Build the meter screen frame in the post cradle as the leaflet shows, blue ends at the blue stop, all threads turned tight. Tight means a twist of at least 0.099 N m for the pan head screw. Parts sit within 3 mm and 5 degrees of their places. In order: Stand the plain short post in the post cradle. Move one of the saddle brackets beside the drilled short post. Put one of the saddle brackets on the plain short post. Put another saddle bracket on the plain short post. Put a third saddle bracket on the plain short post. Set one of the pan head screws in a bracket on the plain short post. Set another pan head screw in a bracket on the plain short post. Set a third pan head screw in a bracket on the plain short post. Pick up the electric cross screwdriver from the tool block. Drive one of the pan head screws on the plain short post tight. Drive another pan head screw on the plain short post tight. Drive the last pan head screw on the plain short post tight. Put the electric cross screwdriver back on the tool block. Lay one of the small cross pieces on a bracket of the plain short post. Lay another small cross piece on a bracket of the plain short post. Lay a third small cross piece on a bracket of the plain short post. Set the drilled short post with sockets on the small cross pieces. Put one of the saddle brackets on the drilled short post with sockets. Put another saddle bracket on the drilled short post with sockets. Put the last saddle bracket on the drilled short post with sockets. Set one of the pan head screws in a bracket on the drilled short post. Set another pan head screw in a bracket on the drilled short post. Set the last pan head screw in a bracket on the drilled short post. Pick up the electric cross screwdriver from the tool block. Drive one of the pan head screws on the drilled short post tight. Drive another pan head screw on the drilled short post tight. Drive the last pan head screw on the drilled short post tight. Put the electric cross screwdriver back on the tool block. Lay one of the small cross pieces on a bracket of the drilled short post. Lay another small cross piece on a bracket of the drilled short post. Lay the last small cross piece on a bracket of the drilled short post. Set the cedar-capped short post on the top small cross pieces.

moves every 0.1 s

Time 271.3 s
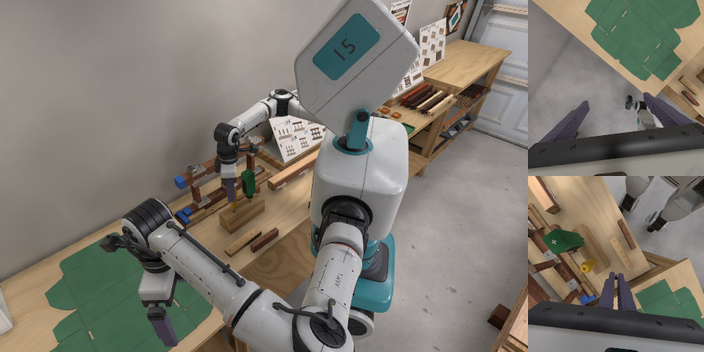C539 R470698461499600499504499400008e514638520 L453662337500600500498500600128e514611296

R511467554501514499500
R512472557501515499500
R512476559500515499500
R512479560500515499500e535490531
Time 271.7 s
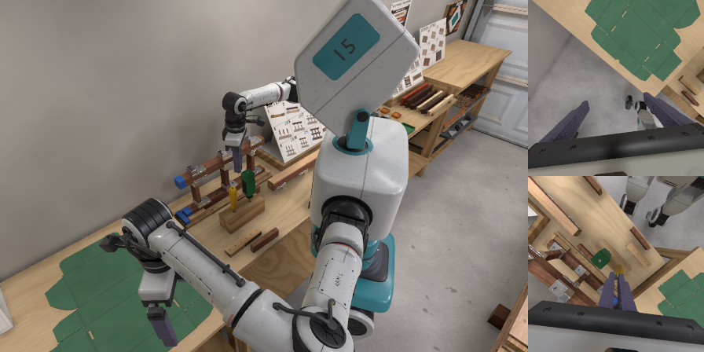C539 R475686486499600499481499402008e528633536 L453662337500600500498500600128e514611296

R512481560501515499500e535491527
R512483560501515499500e534493523
R512485561500516499500
R513486561500516499500
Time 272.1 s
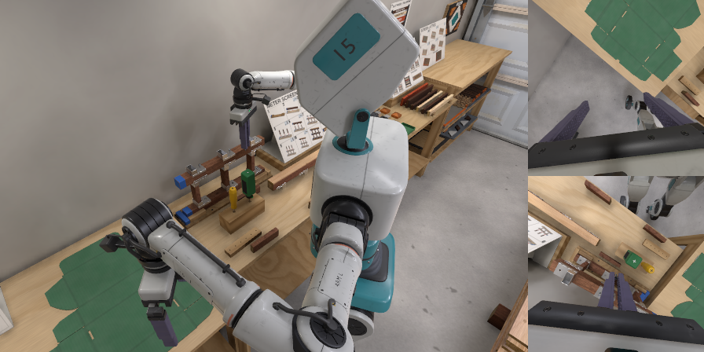C539 R481678512500600499459499409008e544630546 L453662337500600500498500600128e514611296

R513489561501516500500
R512491562501516500500
R512494560501516500500
R511498558501516500500
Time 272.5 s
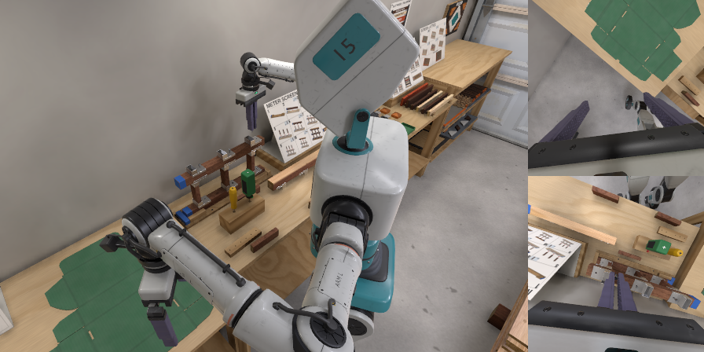C539 R487675539500600499438499422008e557631552 L453662337500600500498500600128e514611296

R510505549501514500500
R508513536501511500500
R504519522501507500500
R501522510501504500500
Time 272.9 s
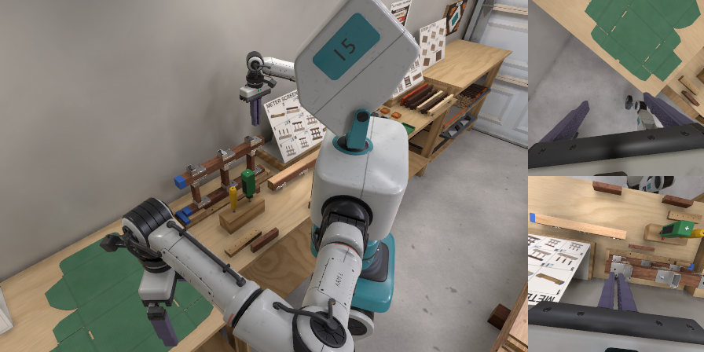C539 R490681553500600500427500432008e563633553 L453662337500600500498500600128e514611296

R500518503
R500509500500500500500
R500503499
R500502499
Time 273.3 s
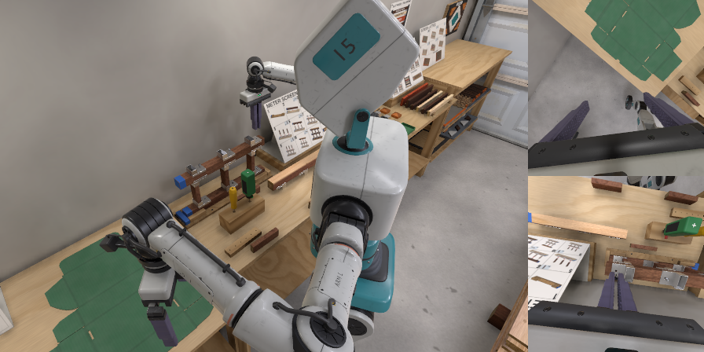C539 R490685553500600500427500432008e563635554 L453662337500600500498500600128e514611296

hold
hold
hold
R499504501
R499509501
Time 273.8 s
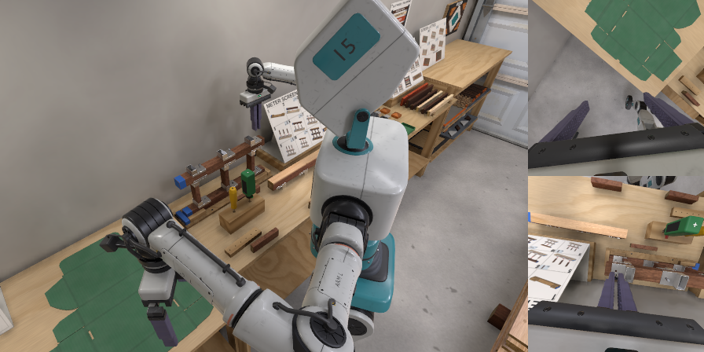C539 R490686553500600500427500432008e564635554 L453662337500600500498500600128e514611296

R499515501
R499519501500500499500
R499517500
R500513500
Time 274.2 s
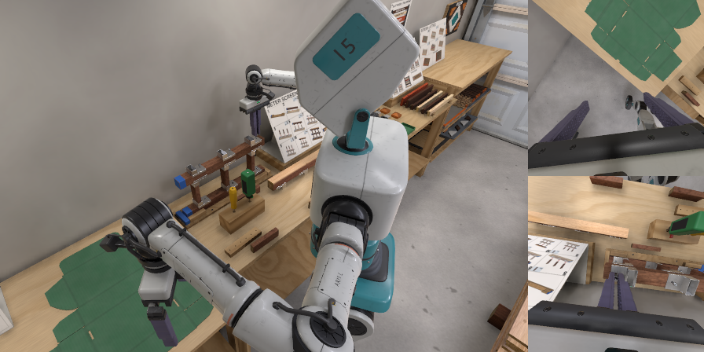C539 R490694553501600500427501432008e563637554 L453662337500600500498500600128e514611296

R500509500
R500506500e503498500
hold
R500502500
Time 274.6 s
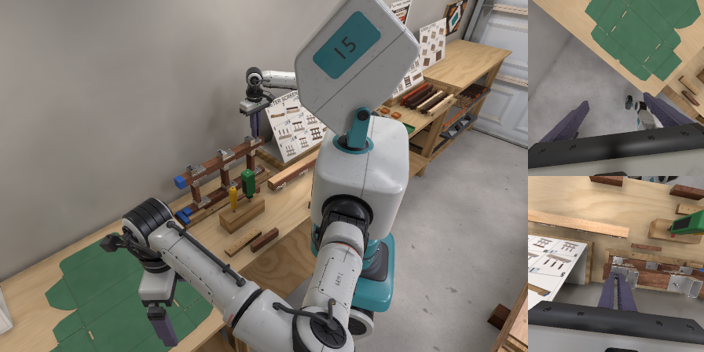C539 R490695553501600500427500432008e564637554 L453662337500600500498500600128e514611296

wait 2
R500500500
R500499500
hold
R501499500
R501501500
R500502500
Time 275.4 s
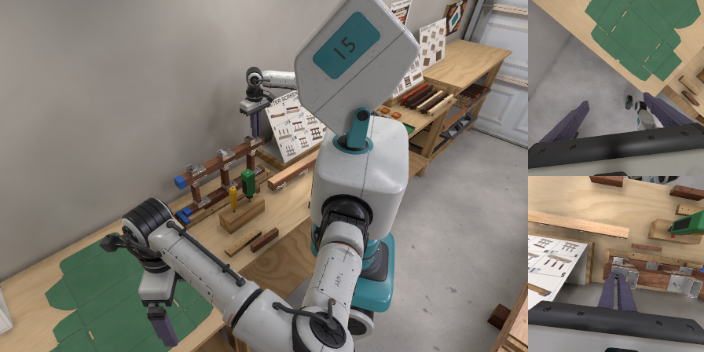C539 R490695553501600500427500432008e564637554 L453662337500600500498500600128e514611296

R500502500
hold
hold
R500502500
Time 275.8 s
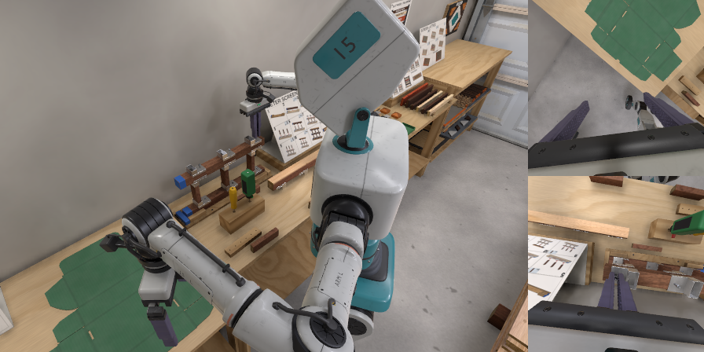C539 R490696553501600500427501432008e564637554 L453662337500600500498500600128e514611296

R500503500
R500503500
R500503500
R500502500
hold
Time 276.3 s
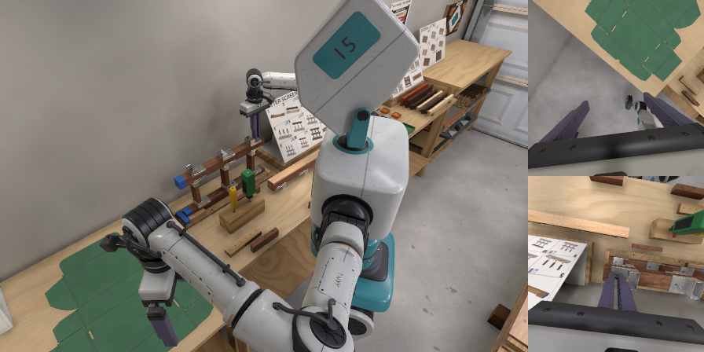C539 R490697553501600500427501432008e564637554 L453662337500600500498500600128e514611296

hold
R500502500500500500511
hold
hold
hold
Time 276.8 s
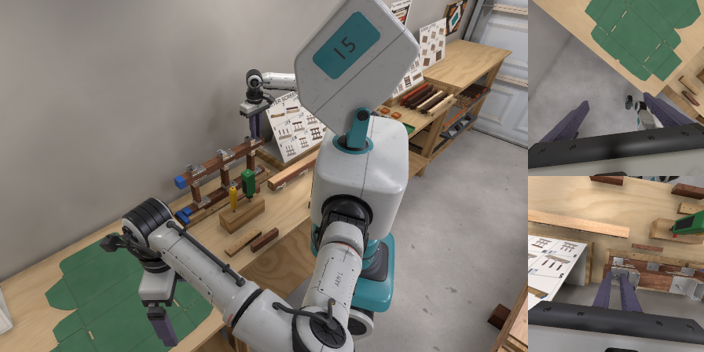C539 R490697553501600500427501432019e564637554 L453662337500600500498500600128e514611296

hold
hold
R500493500
R500486500
R500477496
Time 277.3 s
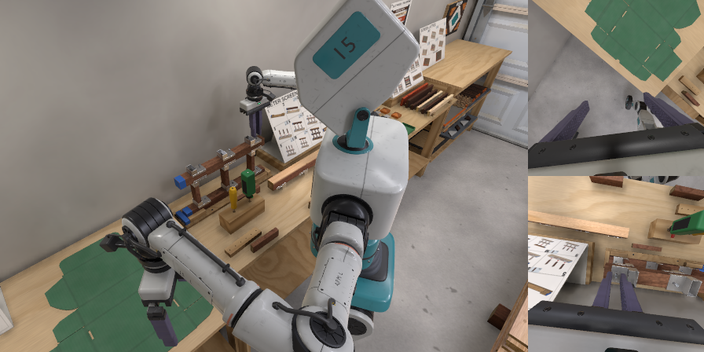C539 R490693553501600500427501432019e564637554 L453662337500600500498500600128e514611296

R501472490
R503472475500499500500
R505478461500497500500
R506485453502486501500
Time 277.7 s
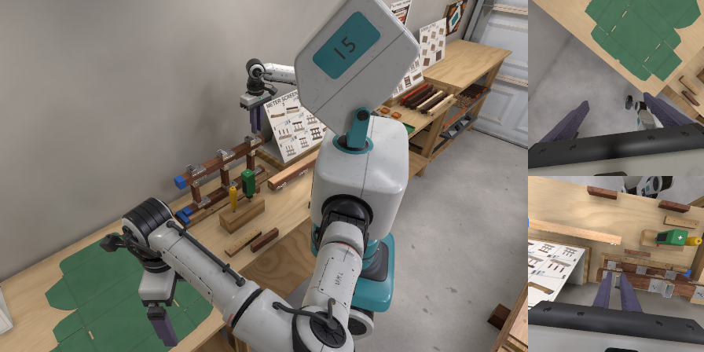C539 R491682540500600501430501429019e563634554 L453662337500600500498500600128e514611296

R505491452503474502500
R505496455504466502500
R504498460505462502500e494495498
R503499465506460502500
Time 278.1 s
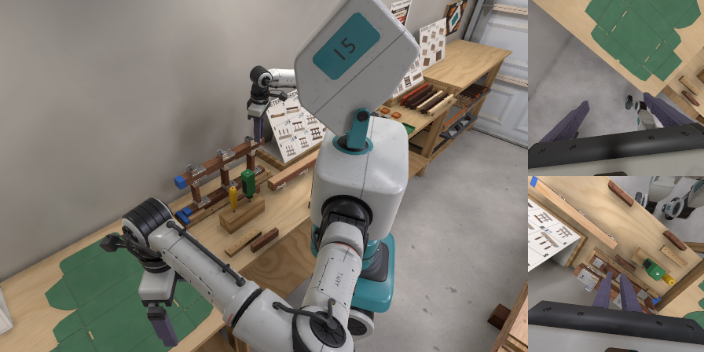C539 R493680522494600508475506403019e561632553 L453662337500600500498500600128e514611296

R502500468507459501500
R502500470508458500500
R502501471509458499500
R502501473510459499500
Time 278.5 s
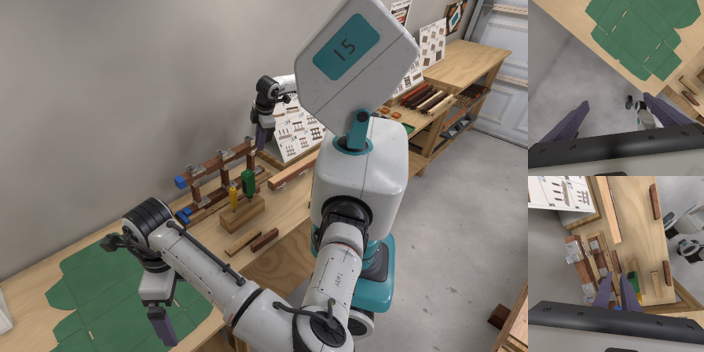C539 R494681509487598515537519409019e555631551 L453662337500600500498500600128e514611296

R502501474510459498500
R501502476511459497500e482492491
R501502476512460497500e481491490
R501502477513460496500e482485489
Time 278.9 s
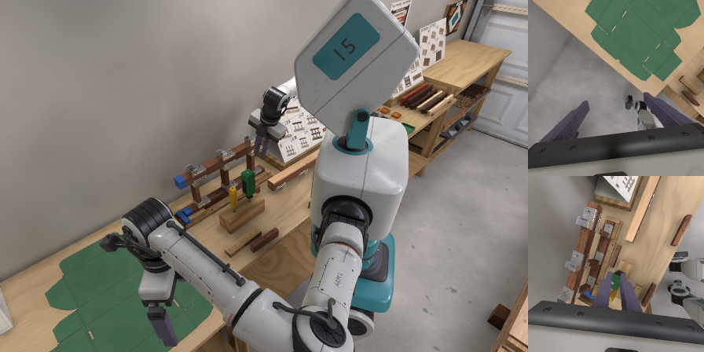C539 R494681498479595523583529452019e547628548 L453662337500600500498500600128e514611296

R501503479514460495500e481486487
R500504480515460494500e480485485
R499505481516460493500e481481484
R499505483516461492500e481484483
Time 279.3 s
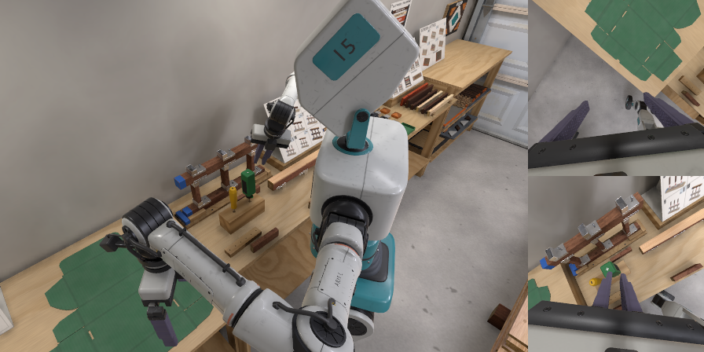C539 R494683490473592529596526508019e538621541 L453662337500600500498500600128e514611296

R498507484517462492500e479492482
R497510488516465492500
R495513492514470493500
R494516498510479495500
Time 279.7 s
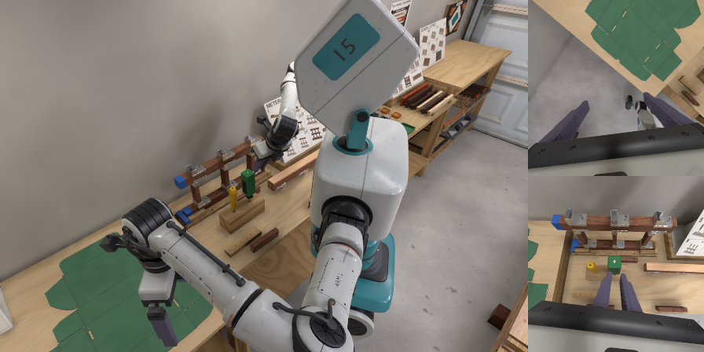C539 R492688485466587536578504563019e530619534 L453662337500600500498500600128e514611296

R493518503506487497500
R495513504503494498500
R497507503
R499504501
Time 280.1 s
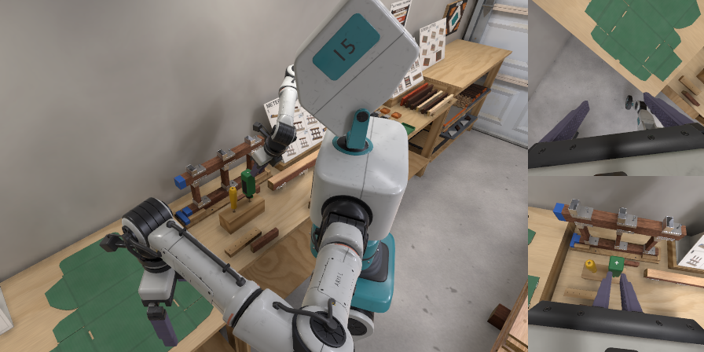C539 R490693486466587536572500569019e528622534 L453662337500600500498500600128e514611296

R499502500
hold
R500500500
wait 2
R500500500500500500540
R500500500500500500540
R500500500500500500540
